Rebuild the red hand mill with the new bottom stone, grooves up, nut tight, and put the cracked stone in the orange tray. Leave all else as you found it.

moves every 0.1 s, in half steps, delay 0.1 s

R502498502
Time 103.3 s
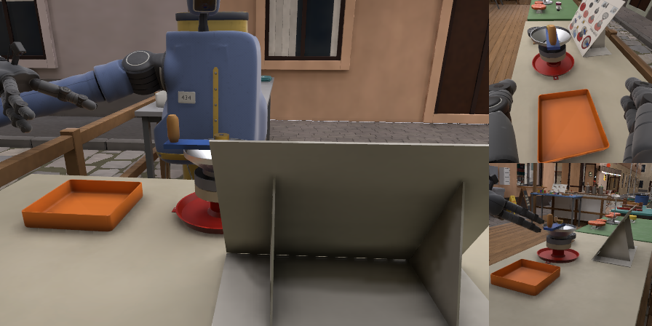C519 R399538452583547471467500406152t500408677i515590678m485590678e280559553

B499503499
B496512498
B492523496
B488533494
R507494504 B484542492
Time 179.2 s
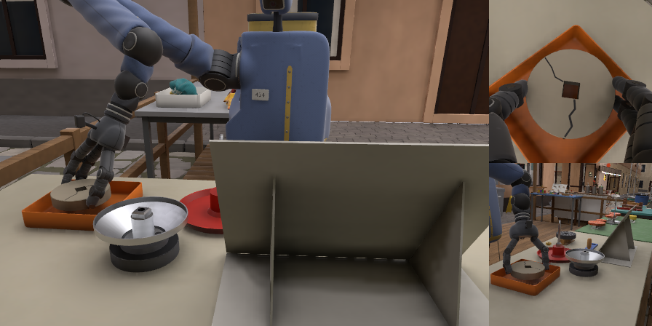C519 R408585446457584467436498577118t500429678i515570679m485570679e379462544

R503526503e498516488
R503512503e498514492
Re493512498
R503504503
hold
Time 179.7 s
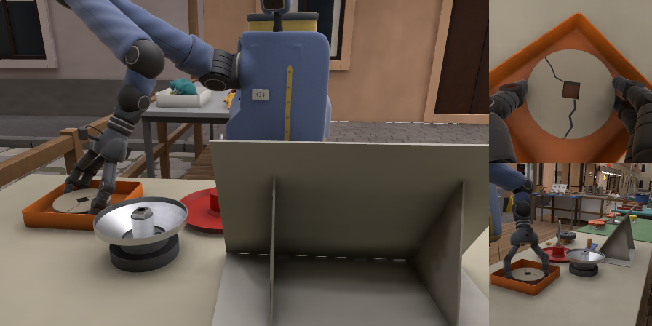C519 R408589446456584467436496576118t500429678i515570679m485571679e380463542

hold
R501506502t500515501i500489501m500488501
Rt500499500i500499500m500500501
R501504504t500498500i500501500m500501500
R501502504t500498500i500502500m500503500
R501490504t500497500i500504500m500504500
R501474504t500492500i500509500m500509500
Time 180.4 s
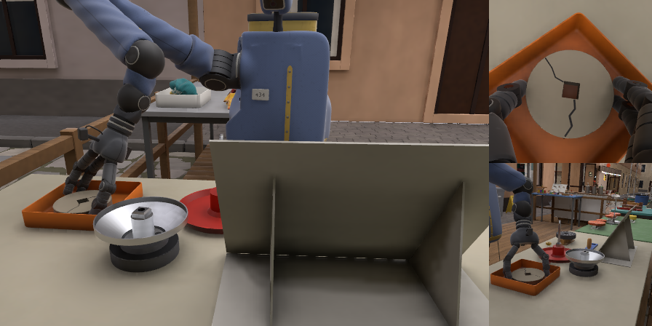C519 R408589446457584467436497577125t500425677i515573679m485574679e380463542

R501444504t500488500i500511500m500510500e494478527
R505416503498498501500t500491499i500508499e498464534
R518394503498490501500e499458542
R533386504499484503500m500501499e502456546
R555390508497480503500e511454536
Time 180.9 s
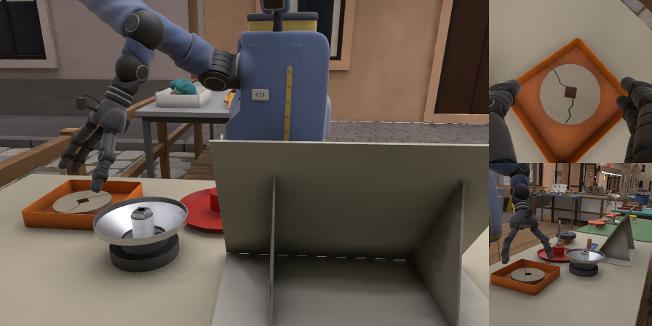C519 R410569446459583464432498573146t500415677i515583679m485584679e379455550

R576402508497478503500i500501500e519456526
R593416508495476504500e526460515
R604432509495474504500e528464508
R612446511495472504500e528468502
R617458511494470502500e527474498
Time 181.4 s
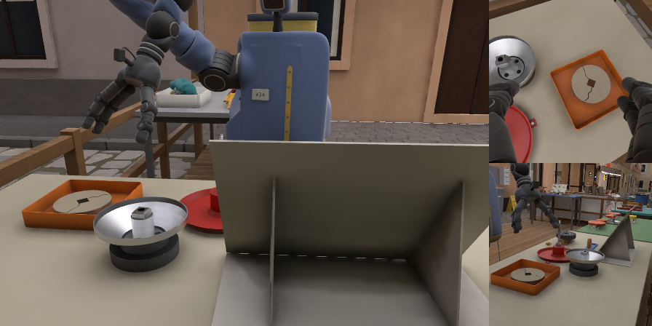C519 R437545448466580450416498553148t500414676i515584678m485584678e388440557

R621466512494468502500e525480494
R621472512494466502500e524484490
R623482511494464502500e523488486
R623488511492464501500e522494483
R625494511491464499500e521500479
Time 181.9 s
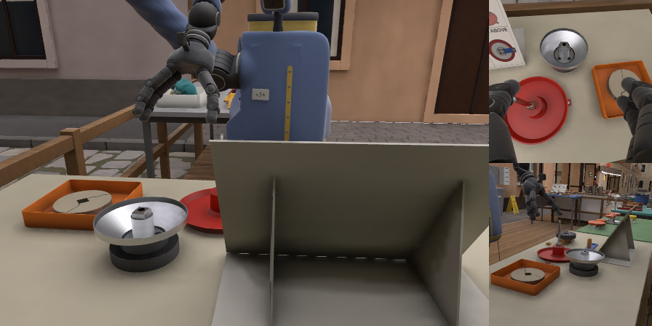C519 R471539451482575437403498524148t500414676i515584678m485584678e398433553

R625498511493464498500e519504473
R625502511493464498500e519508469
R623506511493464498500e520512464
R623510511493464498500e521516460
R623514510492466496500e523520453
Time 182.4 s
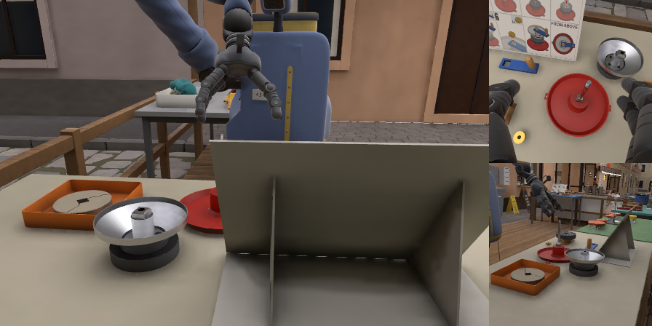C519 R502539453502572430400498495148t500414676i515584678m485584678e406432546

R623518510492468496500e527524447
R623522510492468496500e530528442
R622528508492470496500e533532439
R620534508494472495500e540536435
R616542509496474495500e545542431
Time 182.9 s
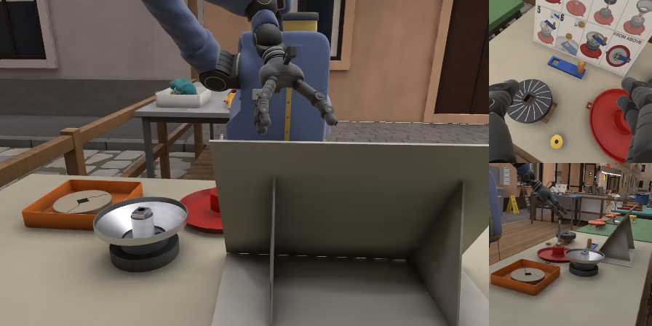C519 R539547455526567430407499464148t500414676i515584678m485584678e422437528

R610548509494476495500e547546431
R590556507494480495500e540554433
R564560505497486497500e526556442
R532550502e510550457
R511536501499496498500e493540473
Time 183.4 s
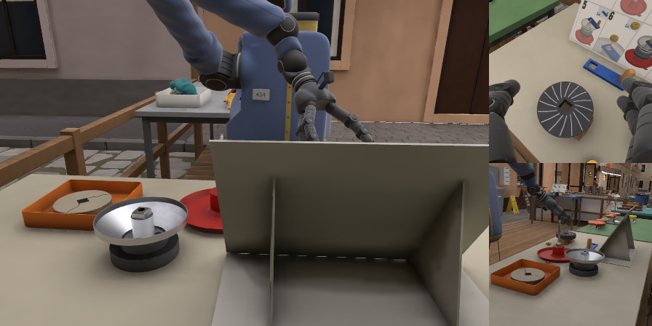C519 R560562457537564433413499451147t500414676i515584678m485584678e434447513

R503518501e489524487
Re492512494
hold
hold
R503510503
R501524504
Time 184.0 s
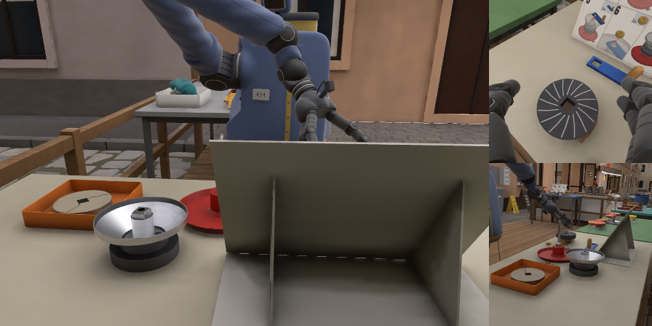C519 R560564457538564433413499450147t500414676i515584678m485584678e434450511

R501542504
R501556504e506540471
R501564502e509546468
R501560502
R501546502
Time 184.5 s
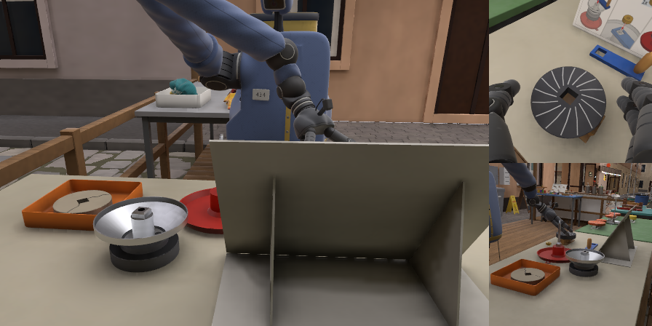C519 R560577457538564433413500450147t500414676i515584678m485584678e436458505

R503528501
R503512503
hold
hold
hold
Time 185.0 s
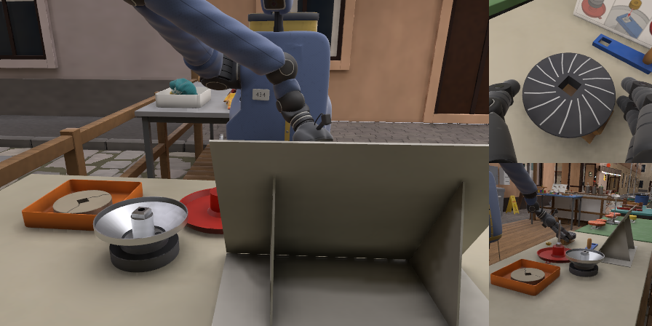C519 R560584457538564433413500450147t500414676i515584678m485584678e437464501

Rt500505500i500497499m500495500
Rt500513500i500489499m500487500
Rt500512500i500489500m500487500
Rt500508500i500488500m500488500
Rt500501500i500487500m500488500
Rt500494500i500495500m500499500
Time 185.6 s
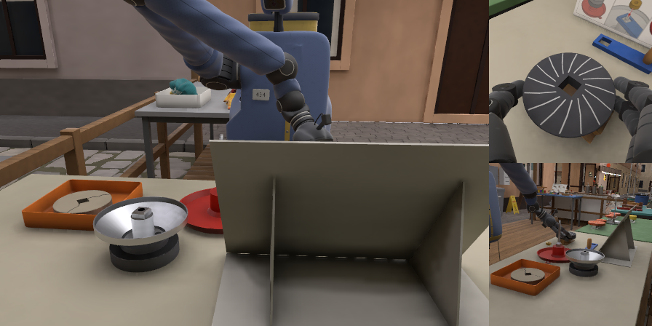C519 R560584457538564433413500450122t500425676i515571678m485570678e437464501

Rt500507503i500494502m500492502
Rt500523504i500487502m500484502
R503496501t500532502i500477501m500475501
R503488501i500476501m500474501
R500476500t500532500i500472500m500470499
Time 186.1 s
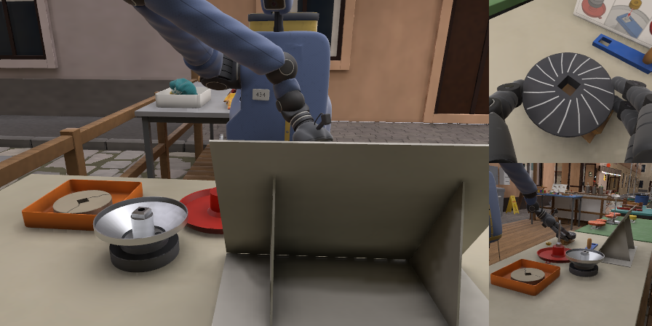C519 R559584458538564433413500450119t500426678i515568679m485568678e436464501

R494454500
R483434499e465460536
R459418496e437458553
R436412491e408468567
R419414488499502498500e389478575
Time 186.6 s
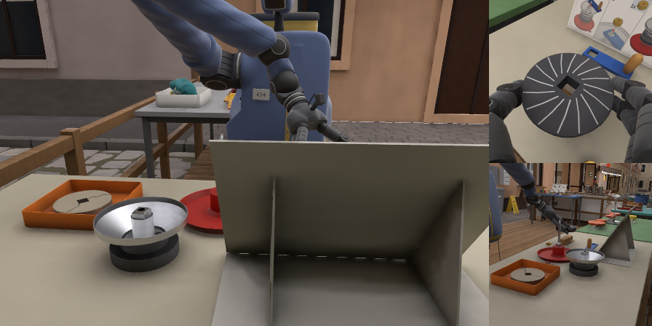C519 R552569456538564433413499450119t500426677i515567679m485567678e429455509

R412416486e387486582
R409420485e386496584
R407424483e391504587
R402430483e395512588
R400434483498502501500e399520586
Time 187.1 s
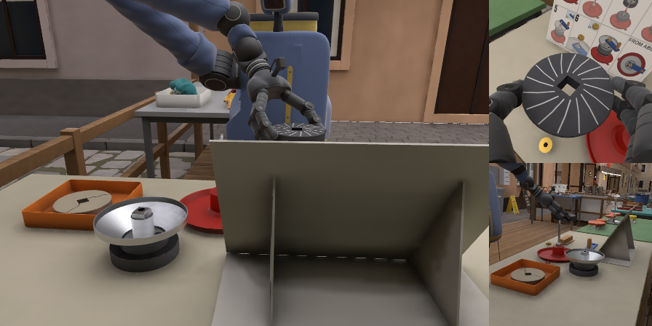C519 R527549452538564433413500451119t500426677i515567679m485567678e399451532

R398438484e405526584
R398444484e411530585
R398458484e418538578
R403472485e430542570
R424496486e446544548
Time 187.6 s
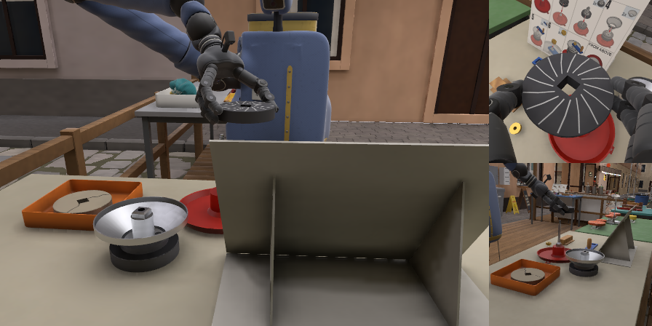C519 R495535446537564432413499451119t500426677i515567679m485567678e371459559

R449518491e462542525
R474528496e476532510
R492524501e487524500
R501512504e493516498
R503500503e496508501
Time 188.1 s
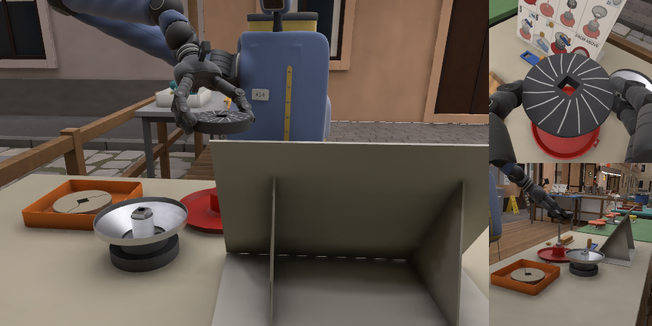C519 R488542445537564432413499452119t500426677i515567679m485567678e366466561

Re497506503
hold
hold
hold
R501506502497500497500
R499522503496498495500
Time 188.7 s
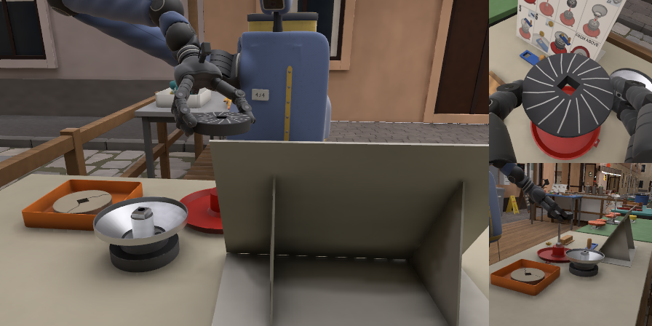C519 R488543445537563432412500452119t500426677i515567679m485567678e365467561

R497546503
R501564502e487542485
R503580501e489546478
R503588503e486556477
R501582504e488554481
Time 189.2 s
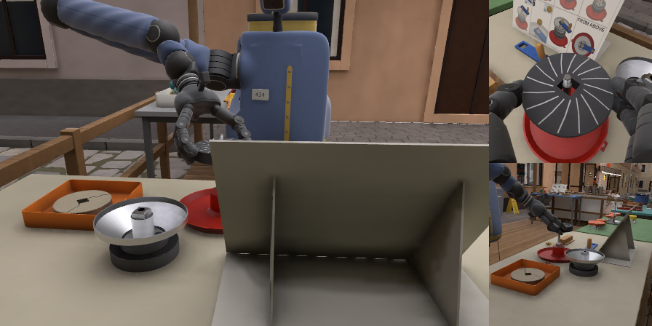C519 R487563445539562432413501451119t500426677i515567679m485567678e363479556

R501562504e489546487
R501540504e491534492
R501524504e494524495
R501514504e494518500
R501514504e494518500
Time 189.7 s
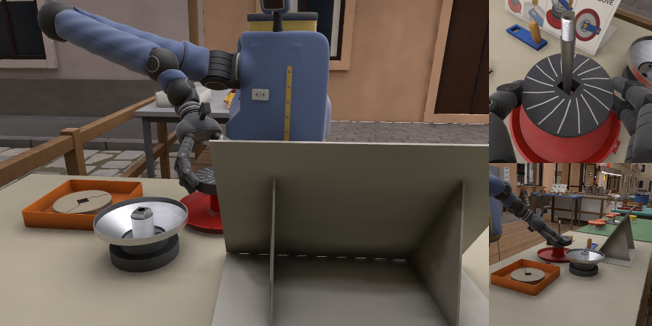C519 R487576445539562432413501451119t500425677i515567679m485567678e362486552

R501514502e496518499
R502512499e496516499
R502504499e496512501
Re495506504
hold
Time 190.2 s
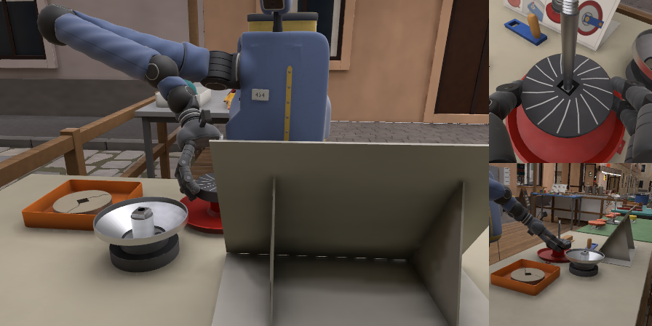C519 R487579445539562432413501451119t500425677i515567679m485566678e361488551

hold
R502498499t500526501i500481500m500479500
R502498499500502500500t500509501i500494500m500493500
R502496499t500499500i500501500m500501500
R503494501500500500500t500498500i500502500m500502500
R501484502t500498500i500503500m500503500
R501472502t500497500i500504500m500504500
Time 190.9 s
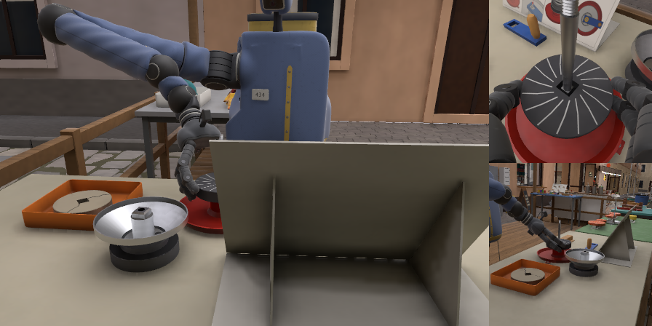C519 R487578445539562432413500451124t500422676i515569679m485569678e361487552

R502448499504504501500t500494501i500512500m500513500e507462510
R501426497509510503500t500494500e525430505
R495412483519520509500t500498500e553398489
R483410467530530514500t500501500i500503499e583376476
R470422451536536516500e598380465
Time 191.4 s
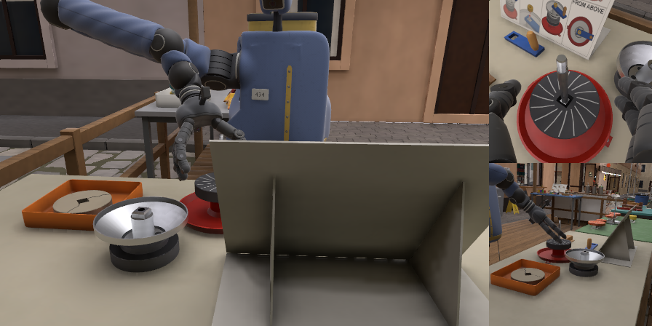C519 R486564443532567433409502458142t500416677i515580679m485581678e368473552

R458438440543540516500
R453456431544544513500
R452472427545544509500
R449484426544542505500
R447494426543542503500
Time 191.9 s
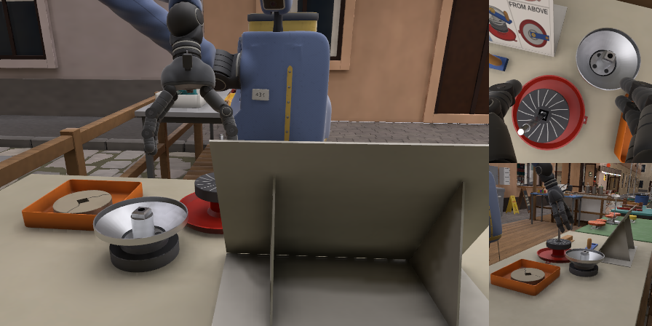C519 R472549424503592462400502498142t500417677i515581678m485581678e399449534

R445502427540540500500e603506413
R447508426537536497500
R452516433530530497500
R457524442522524497500
R471526463515516500500
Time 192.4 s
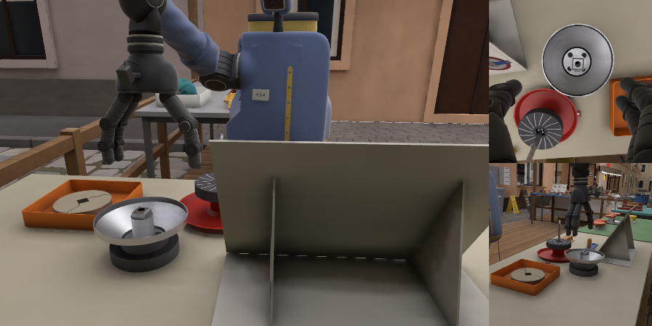C519 R457552405499600495405501531142t500417677i515581678m485581678e422455513

R489526485
R499518498501502502500
hold
hold
Rt500502500i500499500m500499500
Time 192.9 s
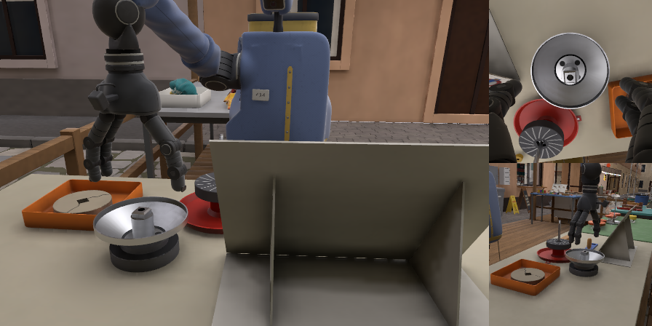C519 R454557402500600500407500536142t500417677i515581678m485581678e425458510

R503500501t500510500i500490500m500491500
R503504501t500513500i500487500m500488500
R503508501i500488500m500488500
R503510501t500506500i500488500m500488500
R503514503t500504500i500487500m500488500
